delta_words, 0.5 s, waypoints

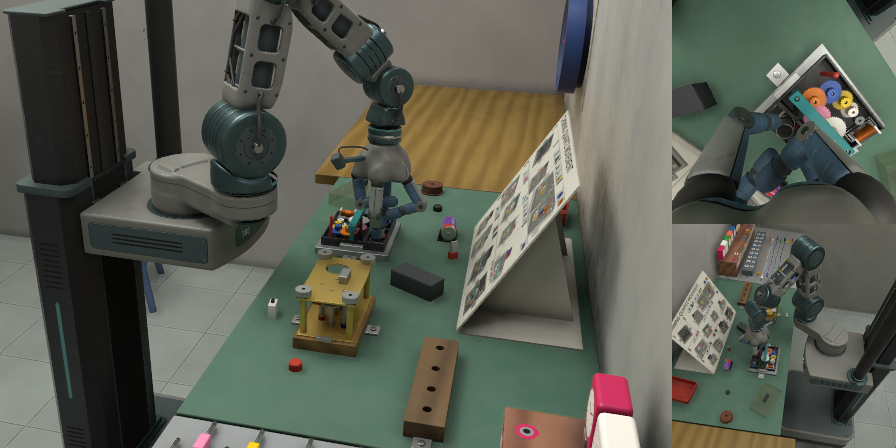R 89 569 1295, -3 100 -8, 23 8 97, 19, tips 0 -18 157, -23 0 98, 0 20 157, -21 0 124. Base. Camera 617, 1 40 92, 100 -2 0

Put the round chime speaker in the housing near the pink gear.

R down 6 away 2 close 15t500504498i500500500m500493497r500500500 B500500500
